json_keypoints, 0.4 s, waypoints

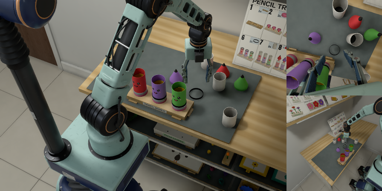R 488 -102 108, -1 0 -100, 50 -86 -1, 75. Base. Camera -486 -511 1189, 55 38 -74, 50 -86 -8
{"arm": {"points": [488.8, -102.2, 228.1, 463.7, -61.0, 108.5, 511.4, -142.7, 107.7]}, "base": [0.0, 0.0, 0.000]}

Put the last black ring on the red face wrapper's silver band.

{"arm": {"points": [487.4, -102.8, 151.0, 463.3, -61.5, 31.2, 511.0, -143.2, 30.8]}}
